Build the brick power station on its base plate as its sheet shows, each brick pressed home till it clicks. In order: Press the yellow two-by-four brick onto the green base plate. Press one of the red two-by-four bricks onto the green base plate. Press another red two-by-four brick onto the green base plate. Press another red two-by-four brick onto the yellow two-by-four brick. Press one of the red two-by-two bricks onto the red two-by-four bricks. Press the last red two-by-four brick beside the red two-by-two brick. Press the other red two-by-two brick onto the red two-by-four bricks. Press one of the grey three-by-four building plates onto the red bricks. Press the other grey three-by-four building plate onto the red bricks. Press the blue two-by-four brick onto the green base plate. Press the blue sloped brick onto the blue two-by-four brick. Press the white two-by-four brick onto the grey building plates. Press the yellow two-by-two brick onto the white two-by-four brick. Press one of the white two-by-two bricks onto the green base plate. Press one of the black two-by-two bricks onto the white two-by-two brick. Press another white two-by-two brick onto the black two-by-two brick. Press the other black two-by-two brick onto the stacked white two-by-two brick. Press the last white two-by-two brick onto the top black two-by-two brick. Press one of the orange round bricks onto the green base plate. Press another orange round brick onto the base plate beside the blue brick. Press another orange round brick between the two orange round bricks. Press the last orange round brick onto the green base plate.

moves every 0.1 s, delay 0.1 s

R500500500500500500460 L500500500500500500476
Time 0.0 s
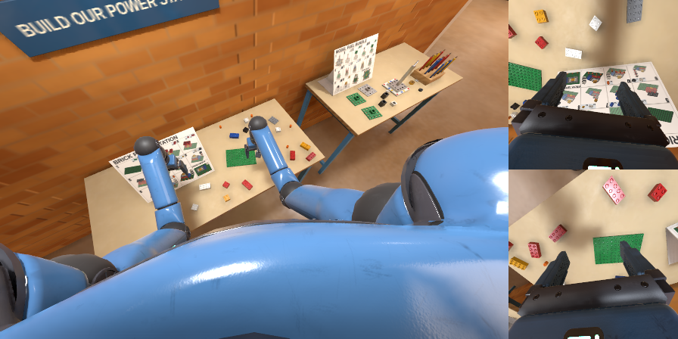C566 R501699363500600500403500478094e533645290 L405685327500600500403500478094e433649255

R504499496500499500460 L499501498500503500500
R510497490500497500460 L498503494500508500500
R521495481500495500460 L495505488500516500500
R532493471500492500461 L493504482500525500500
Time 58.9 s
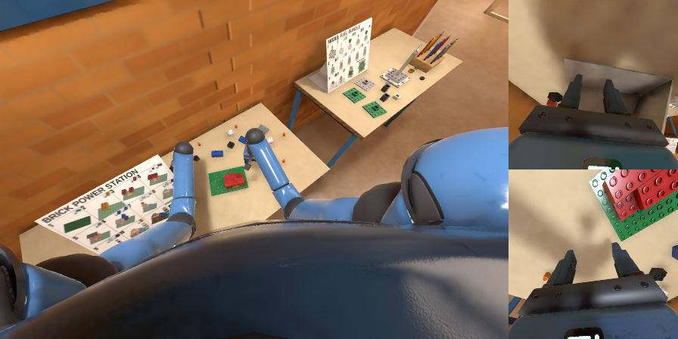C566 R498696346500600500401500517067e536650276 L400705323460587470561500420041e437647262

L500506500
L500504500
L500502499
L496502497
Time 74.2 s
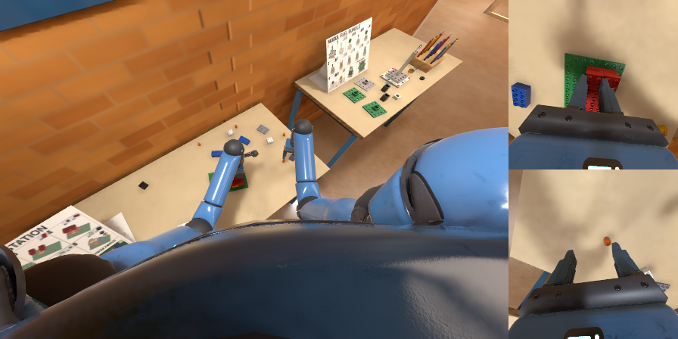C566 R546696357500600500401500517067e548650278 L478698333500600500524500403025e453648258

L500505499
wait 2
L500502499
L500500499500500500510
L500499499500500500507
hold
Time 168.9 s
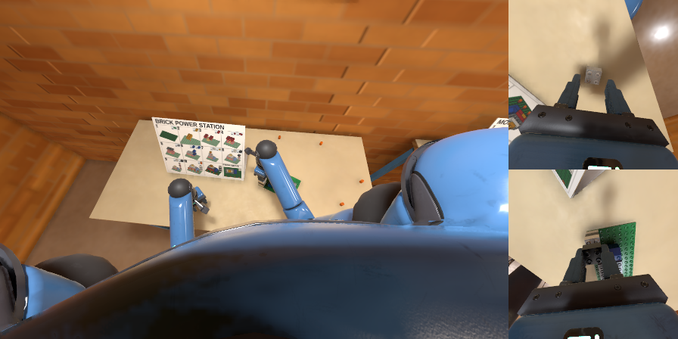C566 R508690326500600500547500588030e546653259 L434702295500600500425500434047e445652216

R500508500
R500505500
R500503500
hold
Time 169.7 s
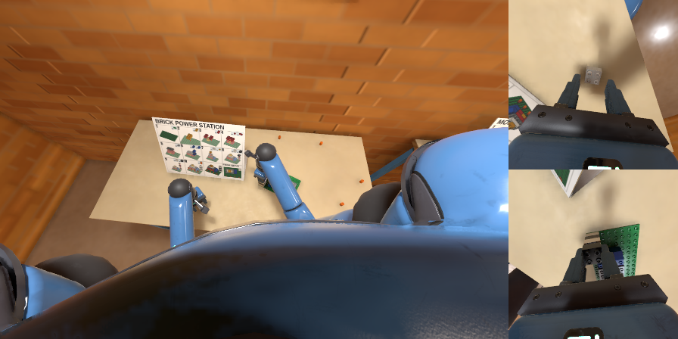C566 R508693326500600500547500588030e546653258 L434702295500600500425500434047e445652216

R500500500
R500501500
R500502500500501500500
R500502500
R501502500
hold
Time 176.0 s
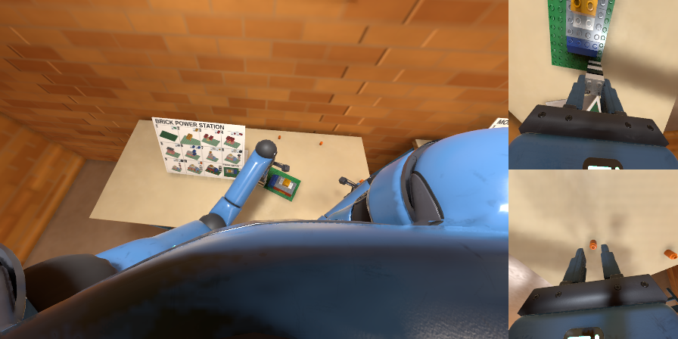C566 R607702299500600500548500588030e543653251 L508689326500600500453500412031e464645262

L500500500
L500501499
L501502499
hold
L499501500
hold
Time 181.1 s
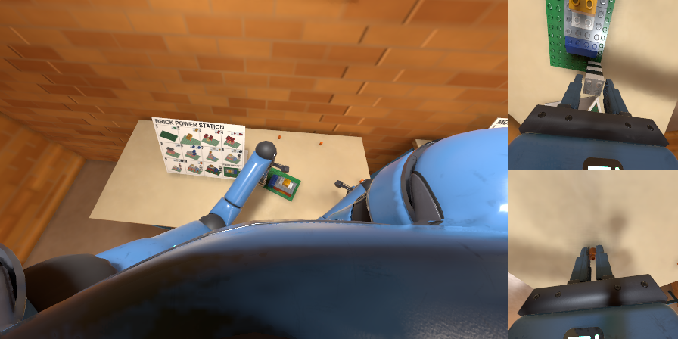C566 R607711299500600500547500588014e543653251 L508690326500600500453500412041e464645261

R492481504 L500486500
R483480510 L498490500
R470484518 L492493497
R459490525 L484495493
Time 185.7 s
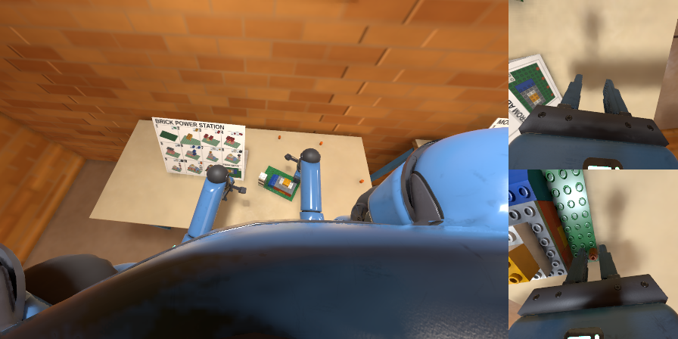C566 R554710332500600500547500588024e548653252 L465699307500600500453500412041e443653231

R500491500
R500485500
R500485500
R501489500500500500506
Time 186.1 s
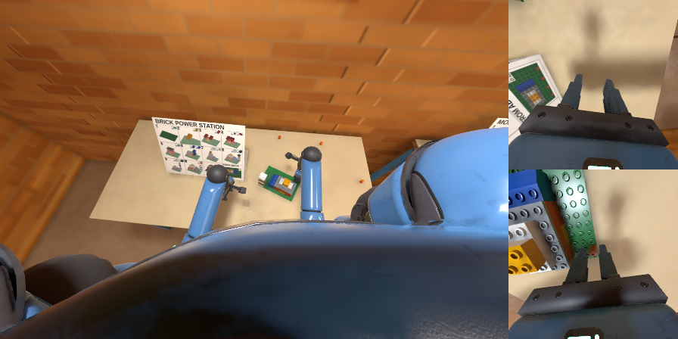C566 R554705332500600500547500588024e548653252 L465699307500600500453500412041e443653231

R510493500
R522494499
R540494499
R555493499
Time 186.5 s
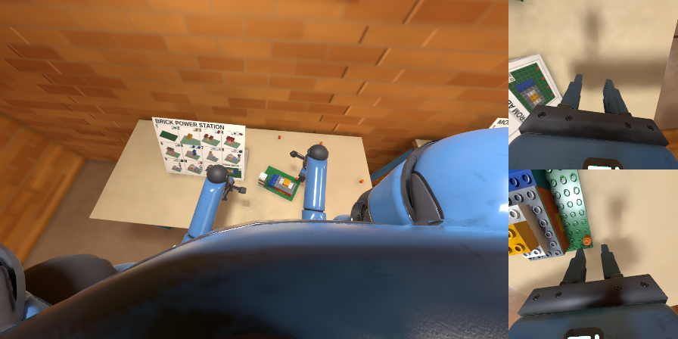C566 R564702331499600500547500588030e548653254 L465699307500600500453500412041e443653231

R562493498
R563494498
R563496498
R563497498
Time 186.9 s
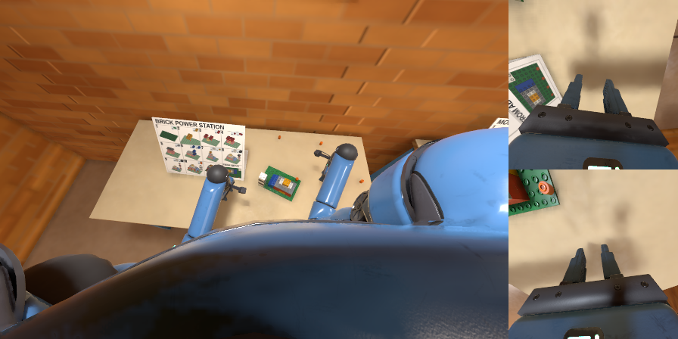C566 R591699331499600501547500588030e552653262 L465699307500600500453500412041e443653231

R563499498
R563501498
R564503498
R562504499
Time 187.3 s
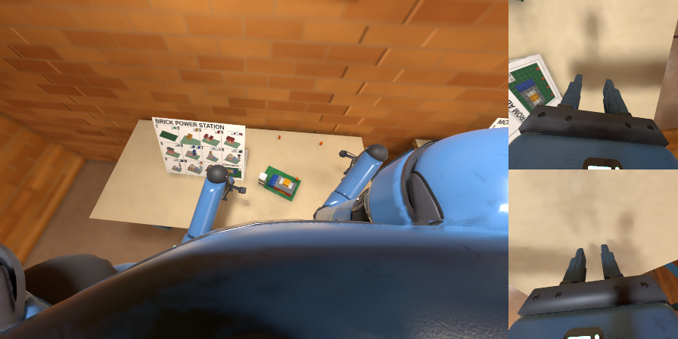C566 R619700330499600500547500588030e565650272 L465699307500600500453500412041e443653231

R552504499
R541503499
R527502499
R515500499
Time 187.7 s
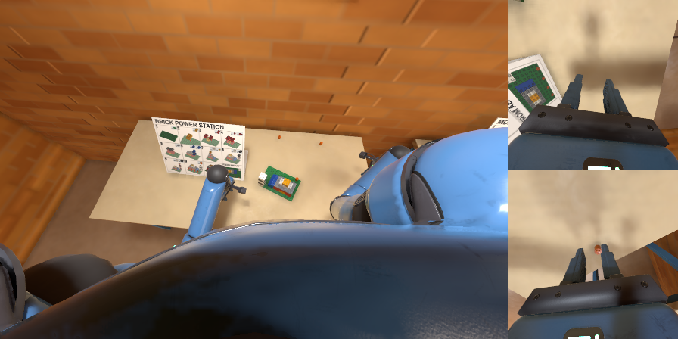C566 R637701329499600500547500588030e575646278 L465699307500600500453500412041e443653231

R506500500
R502501501
hold
hold
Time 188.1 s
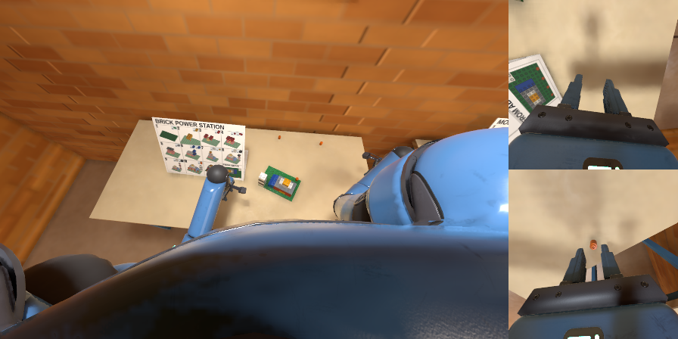C566 R640702330500600500547500588030e578645279 L465699307500600500453500412041e443653231

hold
R499512500
R499523500
R500521500
R501513501
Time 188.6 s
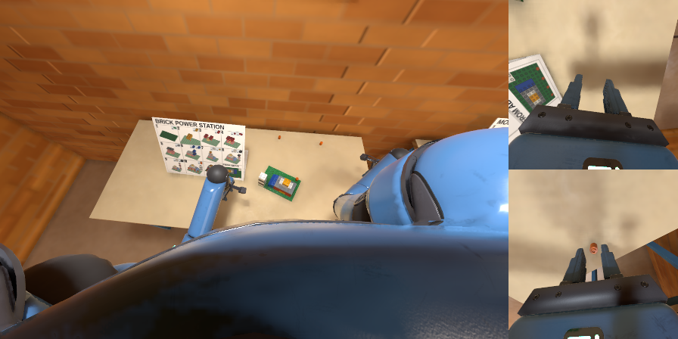C566 R639707330500600500547500588030e578645279 L465699307500600500453500412041e443653231

R500507500
R499503500500500500470
hold
R500500500
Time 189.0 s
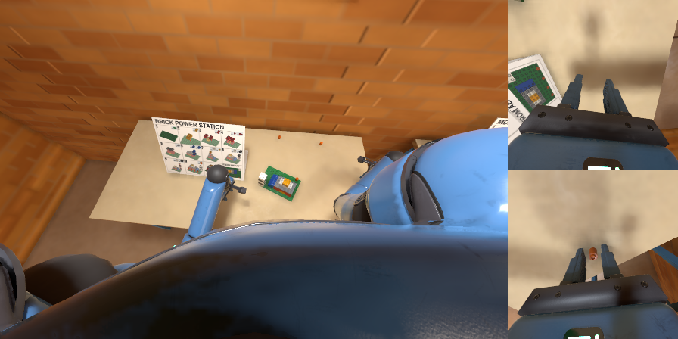C566 R639711330500600500547500588030e578645279 L465699307500600500453500412041e443653231

hold
hold
hold
R500498500
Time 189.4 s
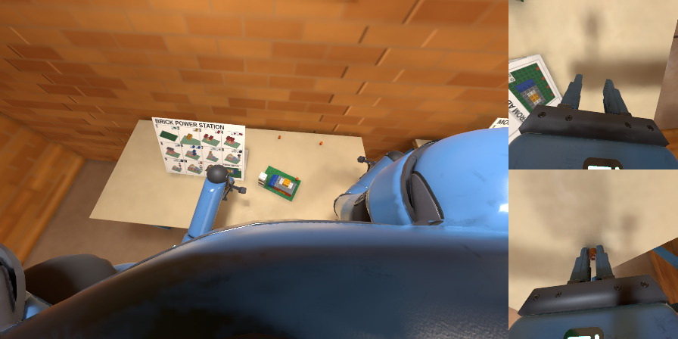C566 R639711330500600500547500588014e578645279 L465699307500600500453500412041e443653231

R500492500
R498485500
R490482501
R479482502
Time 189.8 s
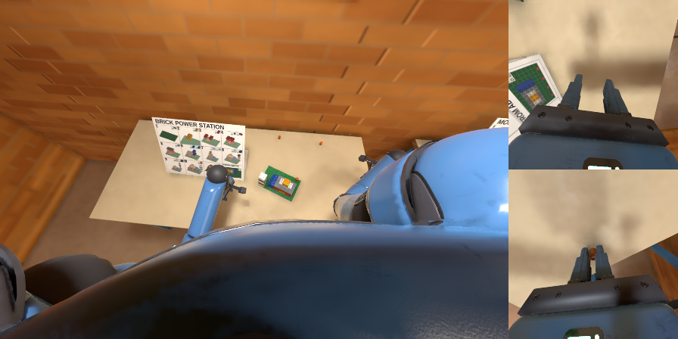C566 R639708330500600500547500588014e578645279 L465699307500600500453500412041e443653231

R463486505
R448491507
R441494507
R440496507
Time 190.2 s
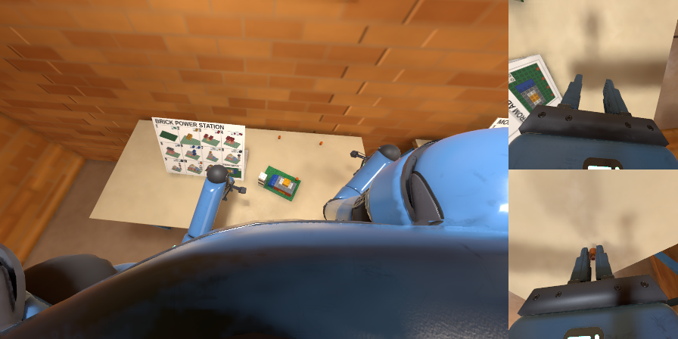C566 R620701332500600500547500588014e564650273 L465699307500600500453500412041e443653231

R441497507
R441498508
R440498508
R441499508
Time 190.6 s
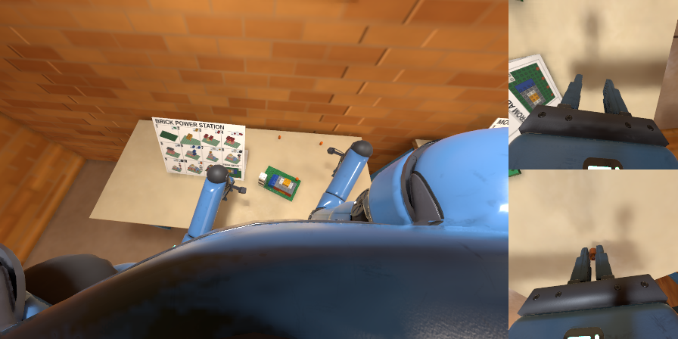C566 R594700335500600500547500588014e554652266 L465699307500600500453500412041e443653231

R441501508
R440502507
R440503507
R440504508
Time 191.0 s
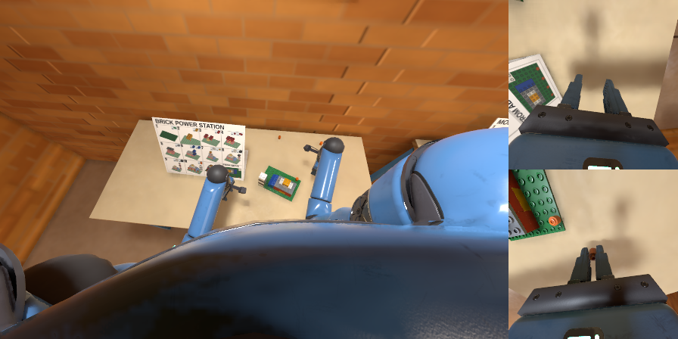C566 R568700338500600500547500588014e549653261 L465699307500600500453500412041e443653231

R441505508
R442505508
R450504507
R461504505
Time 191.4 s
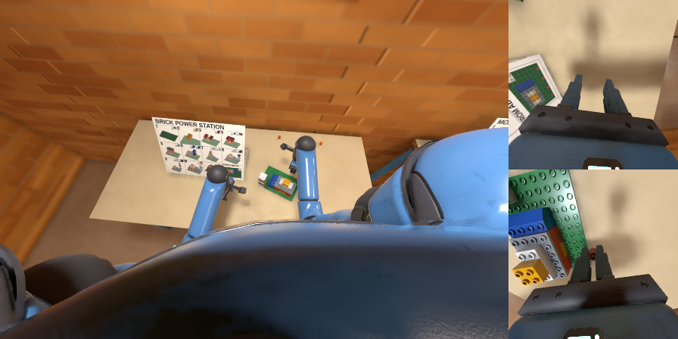C566 R545702341500600500547500588014e548653262 L465699307500600500453500412041e443653231

R474503504
R485502502
R494505501
R499508501
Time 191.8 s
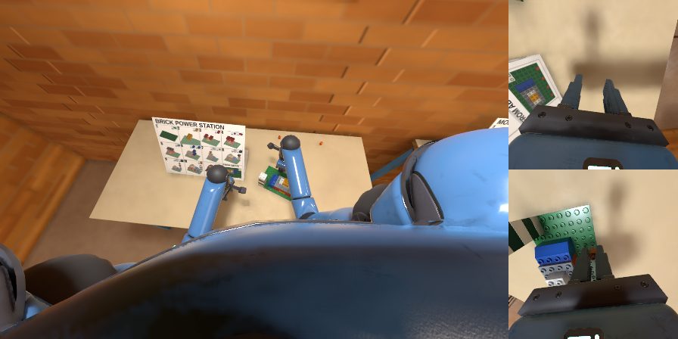C566 R533703343500600500547500588014e546653264 L465699307500600500453500412041e443653231

R500509500
R500508500
R500506500
R500503500
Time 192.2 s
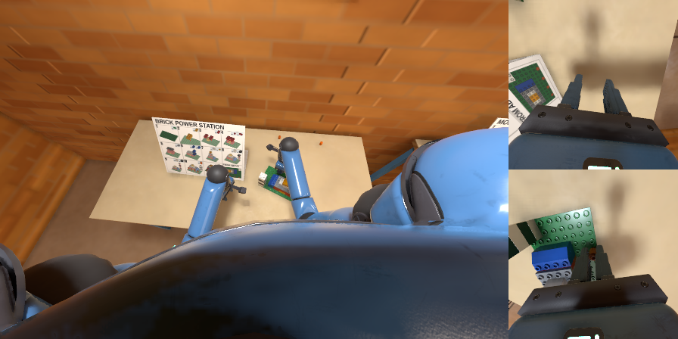C566 R533707343500600500547500588014e546653264 L465699307500600500453500412041e443653231

R500501500
R500501500
hold
hold
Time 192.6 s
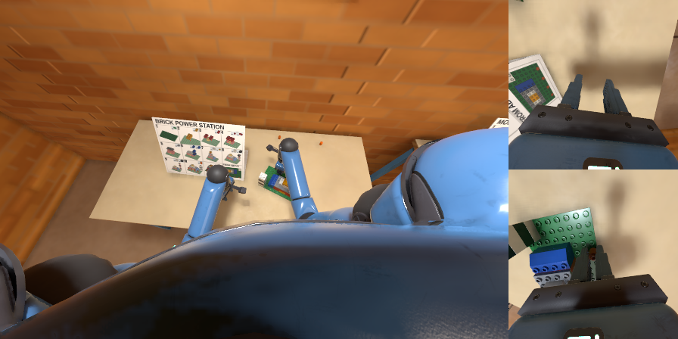C566 R533708343500600500547500588014e546653264 L465699307500600500453500412041e443653231

hold
R500500500
R499501501
hold
R500501500
R501501500
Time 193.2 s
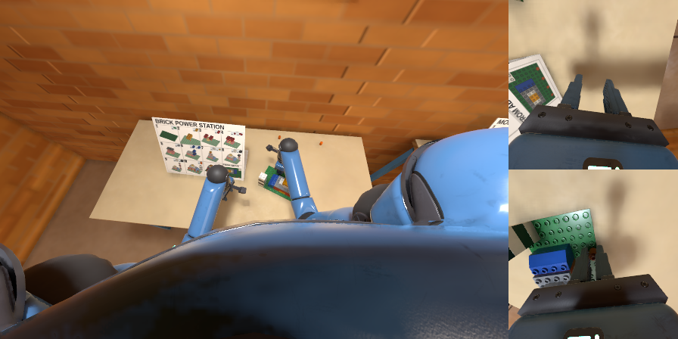C566 R532708343500600500547500588014e546653264 L465699307500600500453500412041e443653231

R501501500
R501501499
R500502499
R500504499
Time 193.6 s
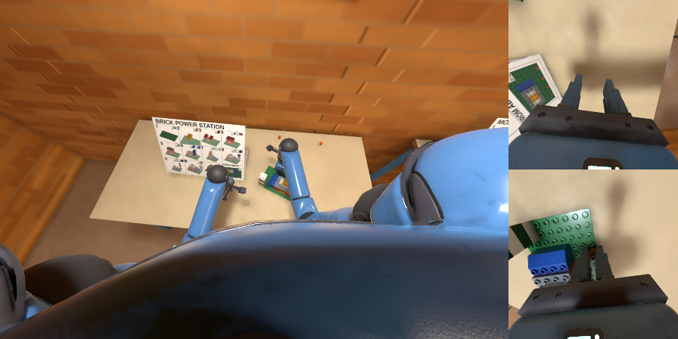C566 R533709343499600500547500588014e546653264 L465699307500600500453500412041e443653231

R499505500
R499505500
R500504500
R500505500
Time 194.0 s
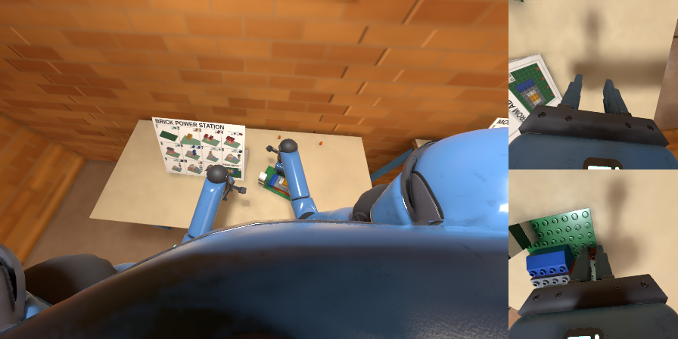C566 R532710343500600500547500588014e546653265 L465699307500600500453500412041e443653232

hold
hold
R500502500
R500500500500500500511
hold
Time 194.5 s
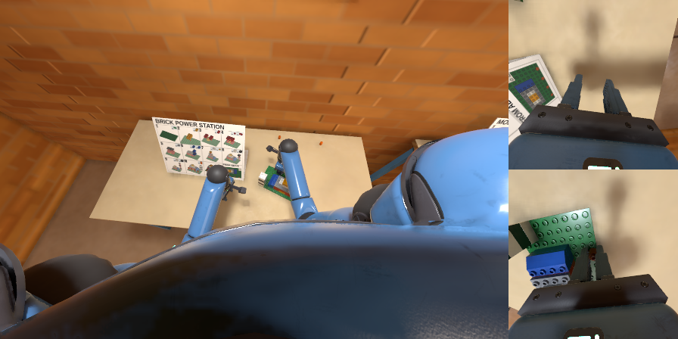C566 R533710343500600500547500588014e546653264 L465699307500600500453500412041e443653231

R499499500
hold
R500498500 L499498499
R500492500 L495492492
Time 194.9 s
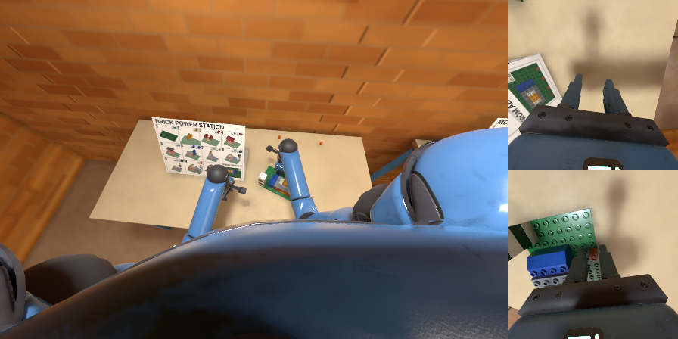C566 R532709343500600500547500588025e546653264 L465699307500600500453500412041e443653231

R500485500 L489486482
R500482500 L480484468
R501483500500500500506 L473485457
R508486505 L473488458
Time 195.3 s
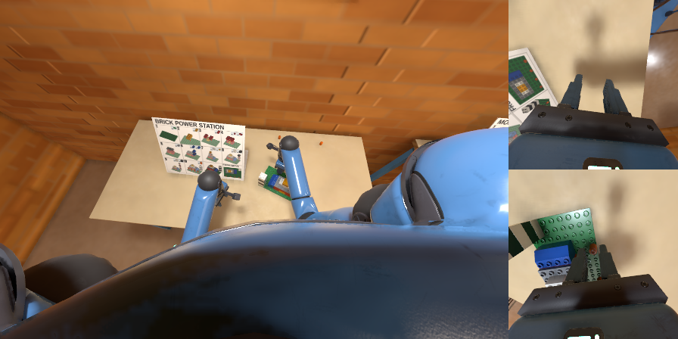C566 R532703343500600500547500588025e546653264 L459693296500600500453500412041e441653223

R517489512 L479490467
R530489522 L487490479
R541488530 L493490489
R546488534 L497494496
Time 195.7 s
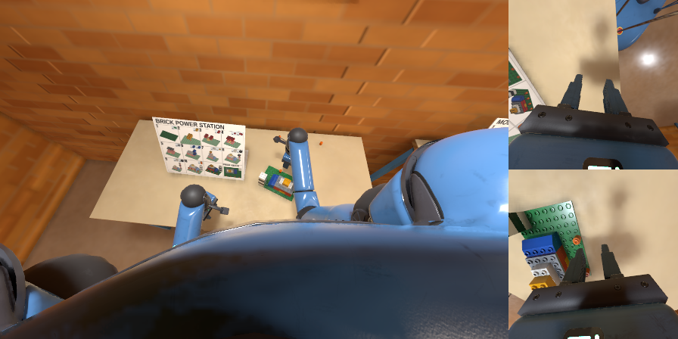C566 R543698351499600500547500588031e547652270 L451688284500600501453501412041e440650208

R547489534
R547490533500500499500
R547491533
R546493534
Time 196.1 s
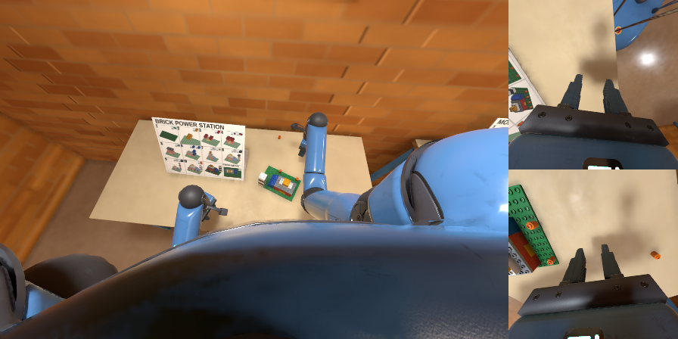C566 R566693367499600500547500588031e554646289 L450687283500600500453500412041e440650207

R546495534
R547497534
R545499532
R538498527
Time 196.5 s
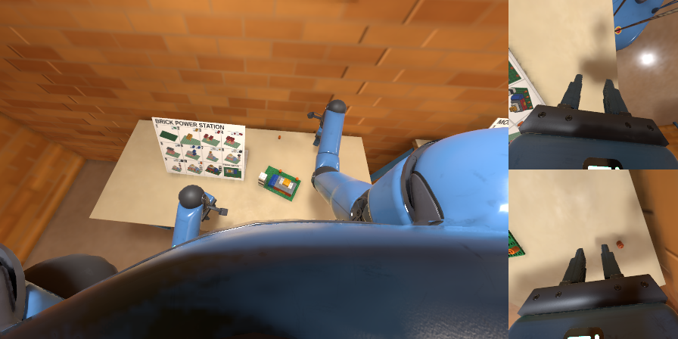C566 R586692382499600500547501588031e563636306 L450687283500600500453500412041e439650207

R530497522
R519496515
R510495508
R504496503
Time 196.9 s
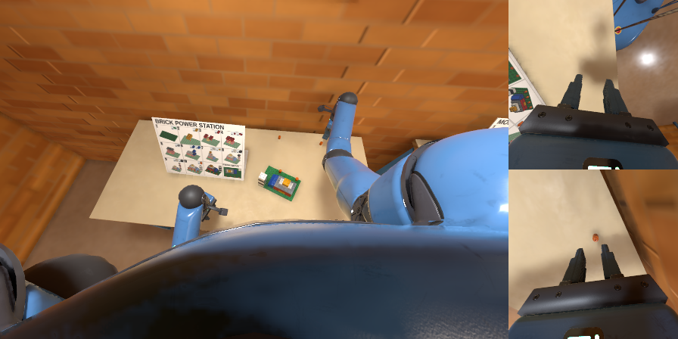C566 R595690389500600500547500588031e569629313 L450687283500600500453500412041e439650207

hold
hold
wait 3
R499500500
hold
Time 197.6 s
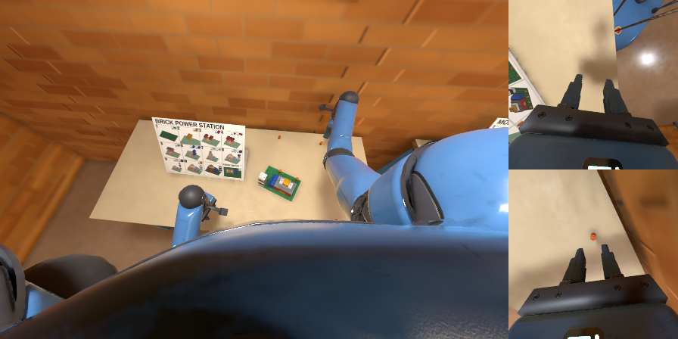C566 R596690389500600500547500588031e569628314 L450687283500600500453500412041e439650207

hold
R500500500
hold
R500500500
R500505500e500505500 L500505500e500505500
R500513500e500514500 L500513500e500514500
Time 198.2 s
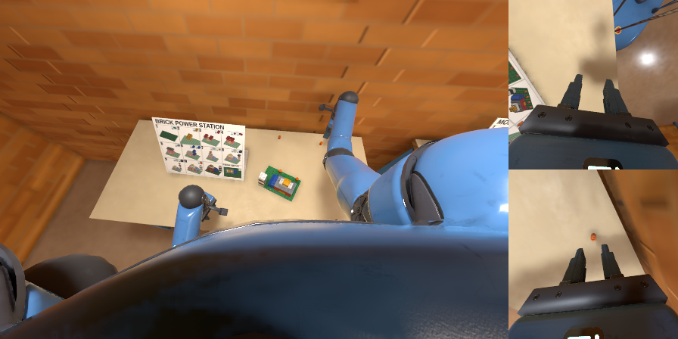C566 R596690389500600500547500588031e569628314 L450687283500600500453500412041e439650207

R500520500e500520500 L500520500e500520500
R500522500e500521500 L500522500e500521500
R500520500e500520500 L500520500e500520500
R500514500e500517500 L500514500e500517501
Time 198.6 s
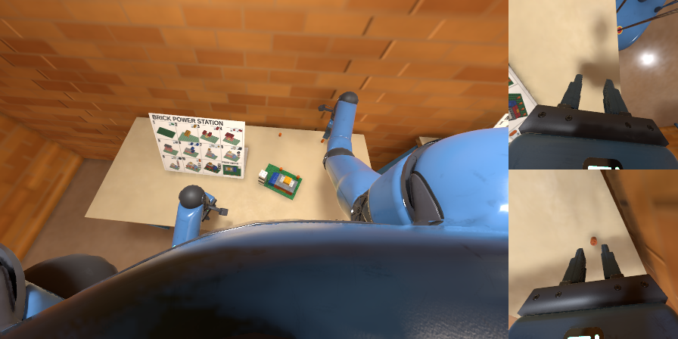C566 R596691389500600500547500588031e569628314 L450688283500600500453500412041e439650207

hold
hold
hold
hold
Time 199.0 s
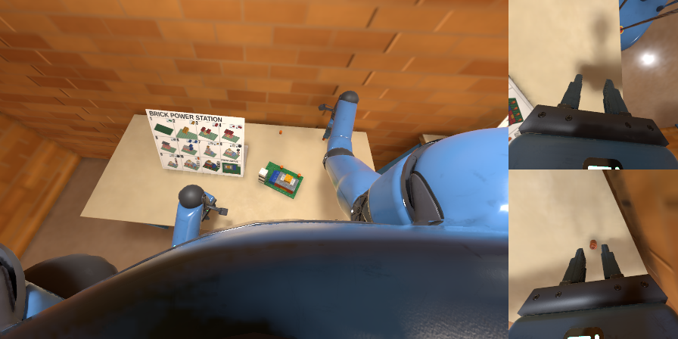C566 R596690389500600500547500588031e569628314 L450687283500600500453500412041e440650207

hold
R500513500
R500524500
R500521500
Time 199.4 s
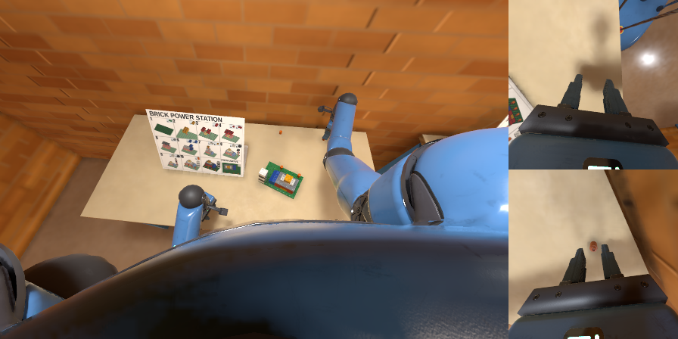C566 R596694389500600500547500588031e569628314 L450687283500600500453500412041e440650207

R500513500
R500507500
R500503500
hold
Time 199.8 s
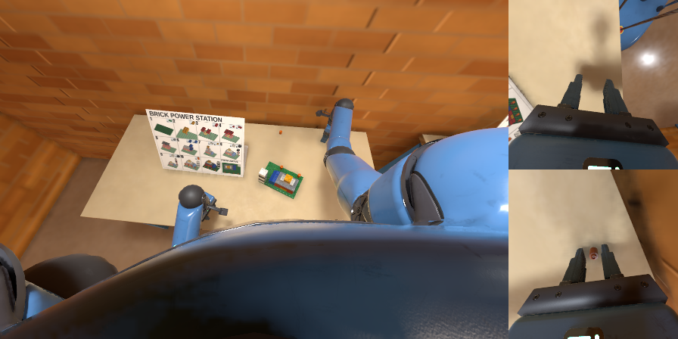C566 R596699389500600500547500588031e570627315 L450687283500600500453500412041e440650207

hold
R500500500500500500469
hold
hold
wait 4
